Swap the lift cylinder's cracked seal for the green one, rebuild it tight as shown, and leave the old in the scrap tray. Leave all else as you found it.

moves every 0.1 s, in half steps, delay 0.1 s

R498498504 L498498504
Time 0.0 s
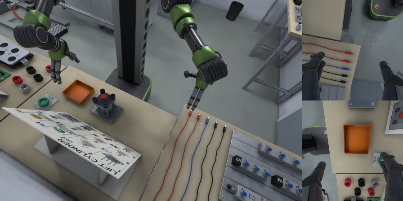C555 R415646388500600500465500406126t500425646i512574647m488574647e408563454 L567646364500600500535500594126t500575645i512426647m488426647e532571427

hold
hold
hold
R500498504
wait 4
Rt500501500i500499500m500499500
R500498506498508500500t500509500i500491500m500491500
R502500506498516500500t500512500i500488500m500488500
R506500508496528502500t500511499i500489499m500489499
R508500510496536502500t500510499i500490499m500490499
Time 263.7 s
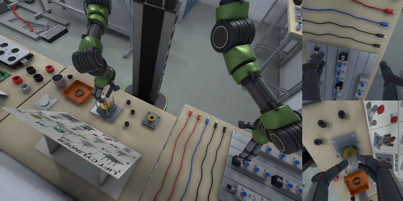C555 R463651356488598485438481424018t500482645i512517646m488517646e452587437 L609646308500600500535500594126t500575645i512426647m488426647e573570371

Rt500504500i500496500m500496500
Ri500496500m500496500
R500500502500526500500t500499500i500496500m500501500
R502504500500574500500i500498500m500501500
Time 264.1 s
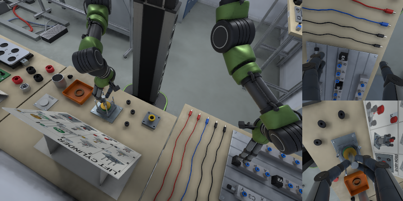C555 R463651356488598485438481424011t500486645i512513646m488514647e452587437 L609646308500600500535500594126t500575645i512426647m488426647e573570371

R502508498500616500500t500506498i500496499m500494498
R502508498500638498500t500513495i500492496m500489496
R500504498498646498500t500518492i500488494m500484494
R498502498498648498500
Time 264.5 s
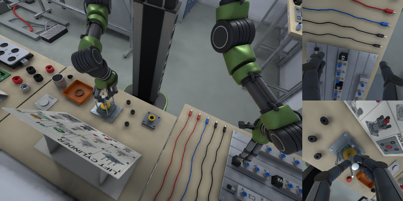C555 R463652355481598494408480467008t500487644i512510646m488514647e451587439 L609646308500600500535500594126t500575645i512426647m488426647e573570371

R496502498498648498500t500515493
R494502496498648500500
R494502496498648500500t500514494i500490496m500485494
R492502498498648500500
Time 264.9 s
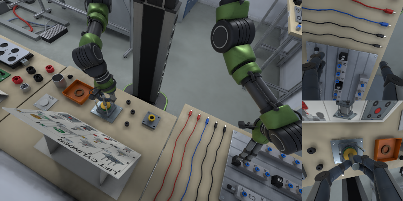C555 R462652355483598511416480550006t500489644i512509645m488514646e451588444 L609646308500600500535500594126t500575645i512426647m488426647e573570371

R494502498496622500500
R496502500496576500500
hold
R498502502
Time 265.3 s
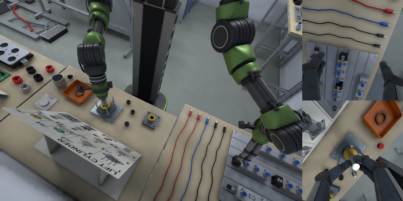C555 R462652354495598519471481594006t500489644i512510645m488514646e451589446 L609646308500600500535500594126t500575645i512426647m488426647e573570371

hold
hold
R500498502t500510496i500492497m500488496
R500496504t500504499i500497499m500496499
R500494504t500499500i500501500m500501500
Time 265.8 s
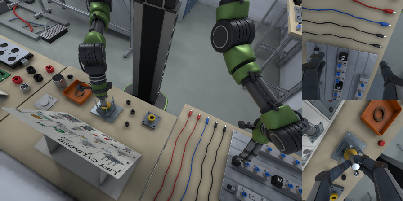C555 R462652354496598518475481595006t500489644i512510645m488514646e451589447 L609646308500600500535500594126t500575645i512426647m488426647e573570371

R500494504500492502500t500498500i500502500m500502500
R502492504500450502500t500497500i500503500m500503500
R504492506500404500500t500496500i500504500m500504500
R504494506500370500500t500492500i500509500m500506499
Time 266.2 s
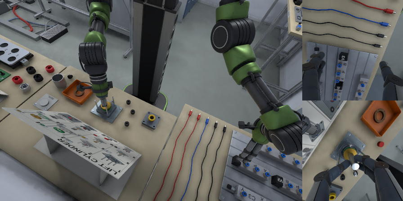C555 R462652354493598518467480593011t500486644i512512646m488517647e451589447 L609646308500600500535500594126t500575645i512426647m488426647e573570371

R504496506500356498500t500493501i500510501m500504500
R502498506500352498500i500507501
R502498508500352498500i500502500
R500498508500352498500
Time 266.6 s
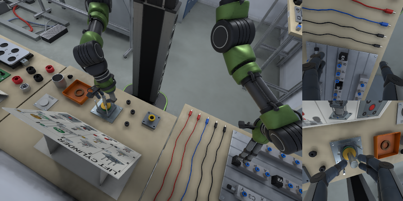C555 R463651355482598508411480541026t500478645i512521646m488521647e451588444 L609646308500600500535500594126t500575645i512426647m488426647e573570371

R500498508500352498500
R498500508500352498500
R496498508502360498500
R498500508502402500500
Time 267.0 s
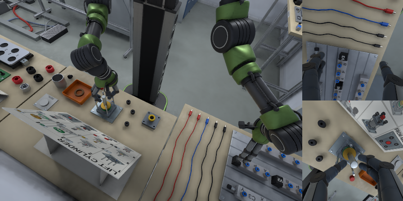C555 R463651356482598491412480457026t500478645i512521646m488522647e451587440 L609646308500600500535500594126t500575645i512426647m488426647e573570371

R498498506502448500500
Ri500500501
hold
R500498502
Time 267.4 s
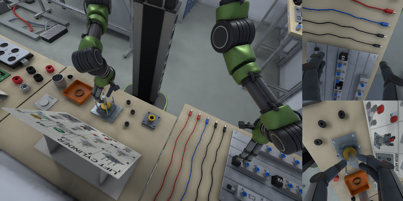C555 R463651356488598485438481424026t500478645i512521646m488522647e452587438 L609646308500600500535500594126t500575645i512426647m488426647e573570371

hold
hold
R500500502t500504500i500495500m500495500
R500502500t500505500i500494500m500494500
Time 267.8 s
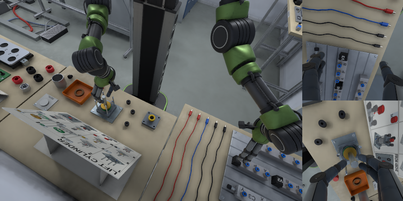C555 R463651356488598485439481423026t500478645i512521647m488522647e452587437 L609646308500600500535500594126t500575645i512426647m488426647e573570371

Rt500505500i500494500m500494500
Rt500505500i500494500m500494500
Rt500505500i500494500m500494500
Rt500505500i500494500m500494500
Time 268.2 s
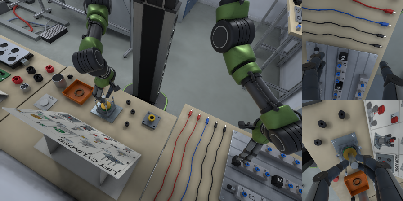C555 R463651356488598485439481423014t500483645i512515647m488515647e452587437 L609646308500600500535500594126t500575645i512426647m488426647e573570371

Rt500500499i500494499m500499499
R500498502500508500500t500503498i500497498m500496498
R500502500500550500500t500511496i500493497m500490496
R502506498498596500500t500515495i500491496m500488496
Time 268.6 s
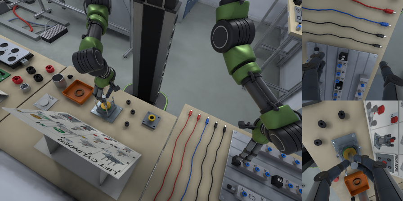C555 R463651356488598486438481424010t500485645i512510647m488513647e452587437 L609646308500600500535500594126t500575645i512426647m488426647e573570371

R502506498498630500500
R500506498498644498500t500513495i500491496m500487495
R498506498500648498500t500514494i500489495m500485494
R496506496500648498500t500515493i500488495m500483493
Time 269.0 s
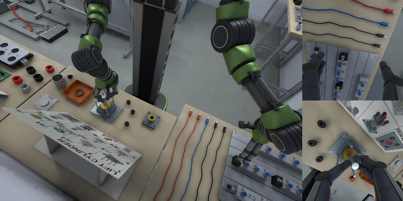C555 R463652355480598496405480477006t500488645i512510646m488513647e451587440 L609646308500600500535500594126t500575645i512426647m488426647e573570371

R494506498498648498500i500487495
R492506498498648500500t500515493
R490506500498648500500
R490506500498640500500
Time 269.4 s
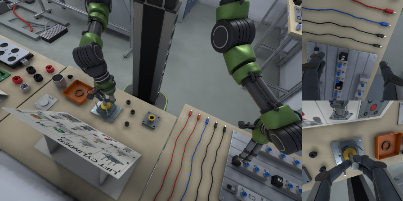C555 R463652354485598512422480559005t500488644i512509646m488513647e451588444 L609646308500600500535500594126t500575645i512426647m488426647e573570371

R492506500496598500500
R494506502498552502500
R496506502498518502500
hold
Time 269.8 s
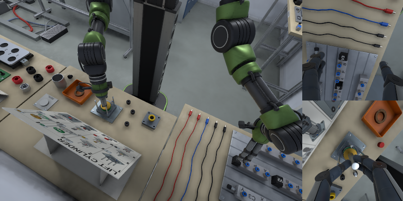C555 R462652354495598518473481594005t500488644i512509646m488513647e451589446 L609646309500600500535500594126t500575645i512426647m488426647e573570371

hold
hold
R498502504t500508497i500494498m500491497
R500500504t500499500i500499500m500499500
R500498504t500498500i500501500m500501500
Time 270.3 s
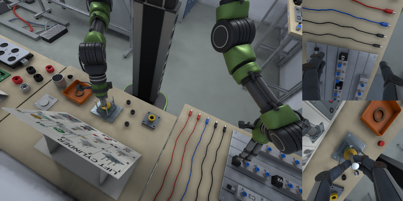C555 R462652354495598518475481595006t500488644i512510647m488513647e451589446 L609646308500600500535500594126t500575645i512426647m488426647e573570371

R500496504500492500500t500498500i500503500m500502500
R502496506500450500500t500497500i500504500m500503500
R504494506500404500500t500492500i500511500m500508499
R504494506500370500500t500492501i500512500m500507499
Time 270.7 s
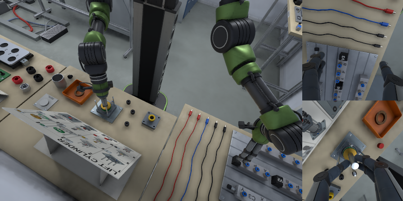C555 R462652354492598518461481590013t500484645i512513647m488516648e451589447 L609646308500600500535500594126t500575645i512426647m488426647e573570371

R504496506500356500500t500495501i500508500m500504500
R502498508500352498500i500503500m500501500
R502498508500352498500
R500498508500352498500i500499500
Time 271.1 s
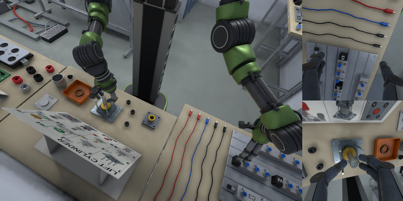C555 R463651355481598506407480531027t500478646i512523647m488522647e451588444 L609646308500600500535500594126t500575645i512426647m488426647e573570371

R498498508500352498500
R498500508500352498500
R496498508502360498500
R498500508502402500500
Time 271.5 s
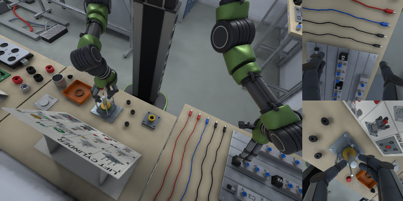C555 R463651356484598489417480448027t500478646i512522647m488522647e451587440 L609646308500600500535500594126t500575645i512426647m488426647e573570371

R500498504502448500500
hold
hold
hold
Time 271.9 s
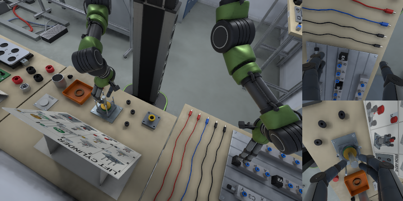C555 R463651356488598485439481423027t500478646i512522647m488522647e452587437 L609646308500600500535500594126t500575645i512426647m488426647e573570371

R498498504
R498498502t500505500i500495500m500494500
R500500502
R500500500t500505500i500495500m500494500
Rt500505500i500495500m500494500
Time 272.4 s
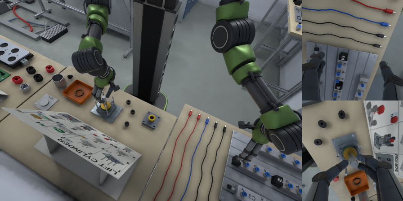C555 R463651356488598485438481423018t500482646i512518647m488517647e452587437 L609646308500600500535500594126t500575645i512426647m488426647e573570371

Rt500505500i500495500m500494500
Rt500505500i500495500m500494500
Rt500501500i500494500m500499499
Ri500494500
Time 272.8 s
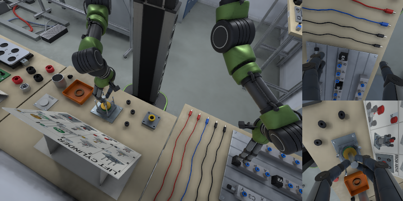C555 R463651356488598485438481424010t500486646i512513647m488513648e452587437 L609646308500600500535500594126t500575645i512426647m488426647e573570371

R500502502500526500500t500508497i500495498m500492497
R500506500500574500500t500515494i500492496m500487496
R502508498498616500500t500515493i500492495
R500508498498638500500i500491495m500487495
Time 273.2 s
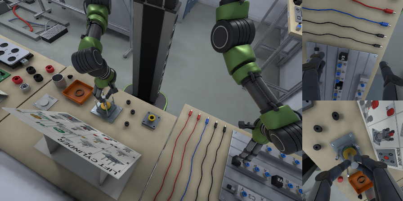C555 R463652355484598489422481440007t500487645i512511647m488512647e452587437 L609646308500600500535500594126t500575645i512426647m488426647e573570371

R498508498498646500500t500515493i500489495m500486494
R496506498500648498500t500516493i500487495m500484493
R494506498498650498500
R492506498498650498500m500484493
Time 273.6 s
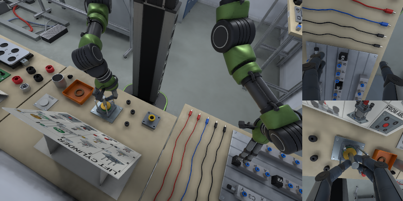C555 R463652355480598504404480519006t500488645i512511646m488512647e451588441 L609646308500600500535500594126t500575645i512426647m488426647e573570371

R490506500498650500500
R488508502498648500500
R490506502498622500500
R494506502498574500500
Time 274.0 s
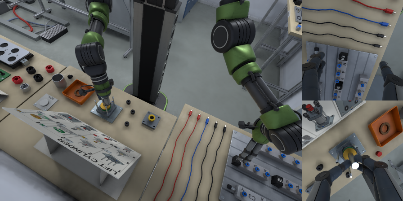C555 R462652354491598518454480586006t500488645i512511646m488512647e451589445 L609646308500600500535500594126t500575645i512426647m488426647e573570371

R496506504498532500500
R496506504498510502500
hold
hold
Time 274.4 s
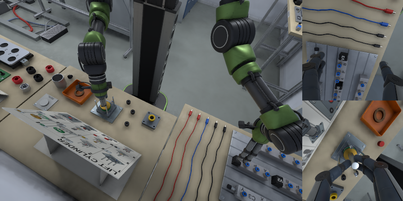C555 R462652354495598518475481595006t500488644i512511646m488512647e451589447 L609646308500600500535500594126t500575645i512426647m488426647e573570371

hold
R500504504t500512495i500490496m500487495
R502500504t500504499i500497499m500496499
Rt500499500i500501500m500501500
R500498504500492500500t500498500i500502500m500502500
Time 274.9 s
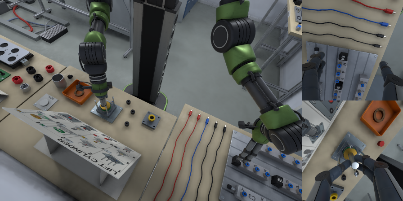C555 R462652354495598518475481595007t500488645i512512646m488513647e451589447 L609646308500600500535500594126t500575645i512426647m488426647e573570371

R502496506500450500500t500497500i500503500m500503500
R504494506500404500500t500496500i500503500m500504500
R504494506500370500500t500491500i500508500m500508499
R504496506500356500500t500492500m500506499
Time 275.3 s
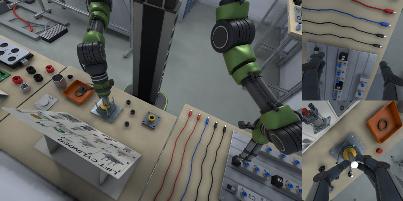C555 R462652355489598516445480581016t500483645i512516647m488517647e451589447 L609646308500600500535500594126t500575645i512426647m488426647e573570371

R504498508500352498500t500495501i500505500
R502498508500352498500
R500498508500352498500
R498498508500352498500
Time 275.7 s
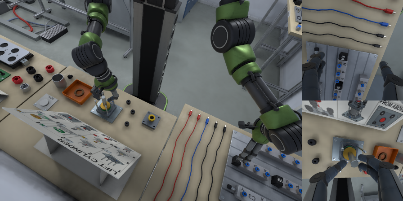C555 R463651355480598502402480510028t500477646i512522647m488522646e451588443 L609646308500600500535500594126t500575645i512426647m488426647e573570371

R498500508502352498500
R496498508502360498500
R498500508502402500500
hold
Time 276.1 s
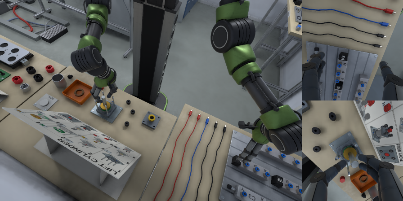C555 R462651356486598486429481433028t500477646i512522647m488522646e451587439 L609646308500600500535500594126t500575645i512426647m488426647e573570371

R500498504502484500500
R500498502
hold
R498500502500500500500
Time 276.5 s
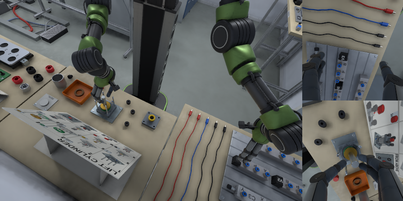C555 R463651356488598486438481424028t500477646i512522647m488522646e452587437 L609646308500600500535500594126t500575645i512426647m488426647e573570371

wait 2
R498500502498500500500t500506499i500495500m500496500
R498500500
Rt500506500i500495500m500496500
Rt500505500i500495500m500496500
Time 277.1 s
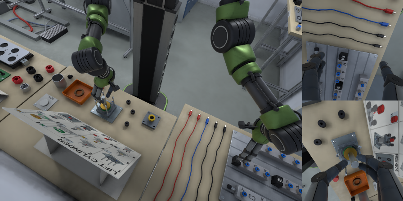C555 R462651356488598485438481424021t500481645i512519647m488519646e452587437 L609646308500600500535500594126t500575645i512426647m488426647e573570371

Rt500504500i500495500m500496500
Rt500505500i500495500m500496500
Rt500502500i500495500m500496500
R500500502500508500500t500499500i500499500m500495500
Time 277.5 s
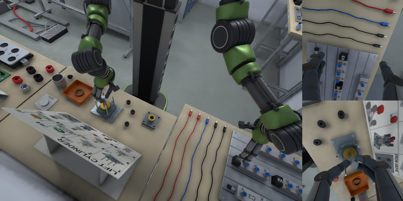C555 R462651356488598485438481424011t500486646i512513647m488515646e452587437 L609646308500600500535500594126t500575645i512426647m488426647e573570371

R500504500500548500500t500507497i500495498m500496498
R502508500500596500500t500514494i500491496m500492496
R502508500500630500500t500517492i500489495m500490495
R502506498500644500500t500516493i500488495m500488495
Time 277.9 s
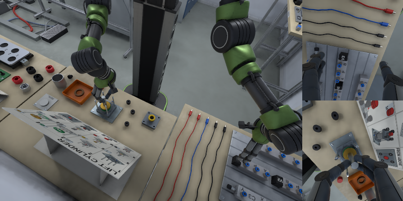C555 R462652355484598488422480440008t500488645i512511646m488514646e451587438 L609646308500600500535500594126t500575645i512426647m488426647e573570371

R498504498500648500500t500515493m500487495
R496504498498648500500i500488495
R494504500498648500500
R494504500498648500500
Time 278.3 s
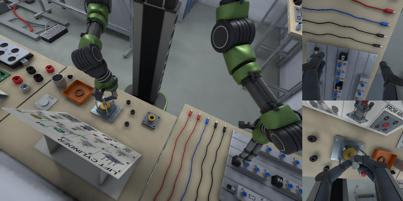C555 R463652355480598505404479520006t500489644i512511646m488514646e451588442 L609646308500600500535500594126t500575645i512426647m488426647e573570371

R492506502498648500500
R492506502496640500500
R494504500496598500500
R498504502496552500500
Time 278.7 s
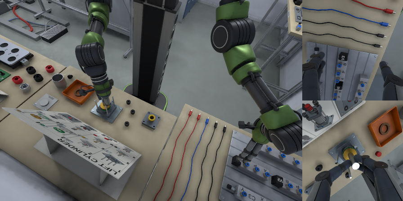C555 R462652354490598518454479586006t500489644i512511646m488514646e451589446 L609646308500600500535500594126t500575645i512426647m488426647e573570371

hold
hold
hold
hold
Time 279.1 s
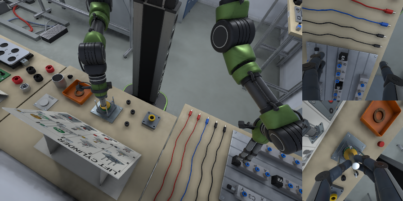C555 R462652354495598518475481595006t500489644i512511646m488514646e451589447 L609646308500600500535500594126t500575645i512426647m488426647e573570371

R500502504t500507497i500494497m500493497
R502500502t500499500i500499500m500499500
R502498502t500498500i500501500m500501500
R502496502502492500500t500497500i500502500m500502500
R502494504502450500500t500497500i500504500m500504500
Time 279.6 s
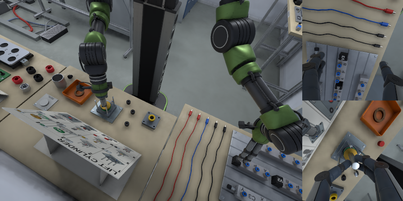C555 R462652354495598518475481595009t500487644i512512646m488515646e451589447 L609646308500600500535500594126t500575645i512426647m488426647e574570371

R502494506500404500500t500493500i500509500m500507500
R504494508500370500500t500493501i500509500m500507500
R504496508498356500500t500494501m500503500
R504498508500352498500i500502500
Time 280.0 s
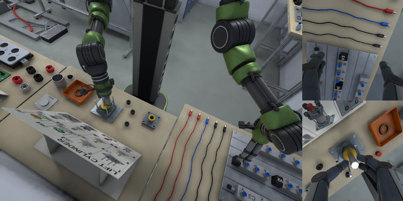C555 R462652355487598515436480574022t500481644i512520646m488521646e451589446 L609646308500600500535500594126t500575645i512426647m488426647e574570371

R502498508500352498500
R500498506500352498500
R498498508500352498500
R496498508502352498500
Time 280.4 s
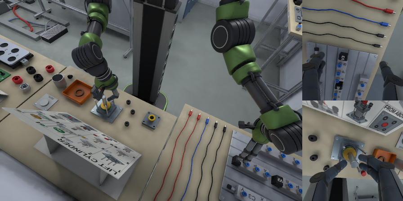C555 R463651355480598499402480498026t500478645i512522646m488522646e451588442 L609646308500600500535500594126t500575645i512426647m488426647e573570371

R496498508502360498500
R498500508502402498500
R500498506502448500500
hold
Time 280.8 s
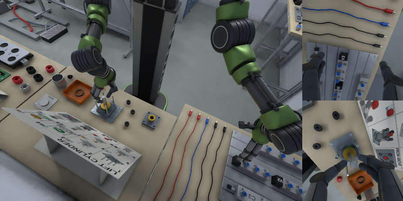C555 R462651356487598485433480428026t500478645i512522646m488522646e451587438 L609646308500600500535500594126t500575645i512426647m488426647e573570371

hold
R498500502500500500500
hold
hold
R500500502t500504500i500496500m500496500
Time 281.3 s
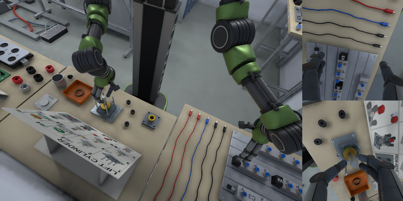C555 R462651356488598485439481423026t500478645i512522646m488522646e452587437 L609646308500600500535500594126t500575645i512426647m488426647e573570371

R500502500
Ri500496500m500496500
Rt500504500i500496500m500496500
Ri500496500m500496500
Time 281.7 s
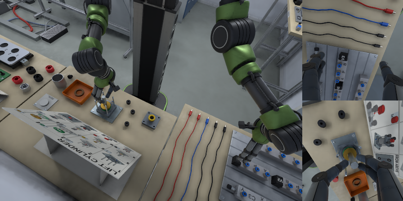C555 R463652356488598485439481423019t500482645i512518646m488518646e452587437 L609646308500600500535500594126t500575645i512426647m488426647e573570371

Rt500504500i500496500m500496500
Rt500504500i500496500m500496500
Rt500499500i500496500m500496500
R498504504i500496500m500501500
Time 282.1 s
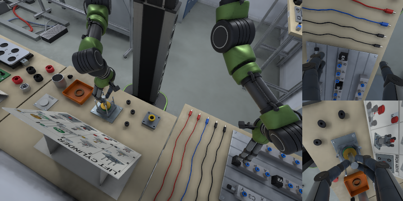C555 R463652356488598485439481423011t500485645i512513646m488514647e452587437 L609646308500600500535500594126t500575645i512426647m488426647e573570371

R500510504500506500500i500496500m500501500
R500512502500536500500i500501500m500499500
R502508502500568500500t500508497i500496498m500493498
R502504500498592500500t500512495i500492496m500489496
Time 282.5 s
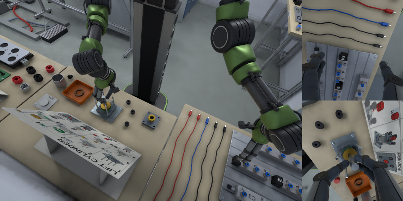C555 R463653356486598486431481431012t500484645i512511646m488514647e452587437 L609646308500600500535500594126t500575645i512426647m488426647e573570371

R502500500498602500500t500510497i500493498m500491497
R500500498498606498500t500510496i500492497m500490496
R500500498498606498500t500511495i500491496m500488495
R498500498500606498500t500512495i500490496m500487495
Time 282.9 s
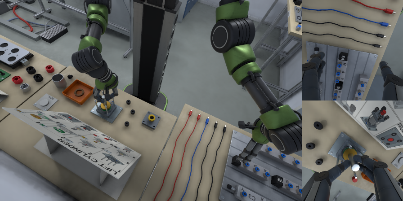C555 R463654355481598496404480482007t500487644i512510646m488513646e451587440 L609646308500600500535500594126t500575645i512426647m488426647e573570371

R498500498500606500500t500514494i500489495m500485494
R496500498498606500500t500516492i500487494m500484493
R496500498498604500500t500517492m500484493
R494500498498604500500
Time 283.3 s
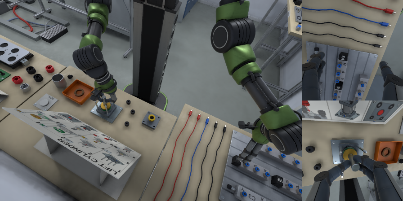C555 R463654355482598509412480542006t500488644i512509645m488513646e451588443 L609646308500600500535500594126t500575645i512426647m488426647e573570371

R494500498498604500500
R494500500498606500500
R494500500498600500500
R496500500498570500500
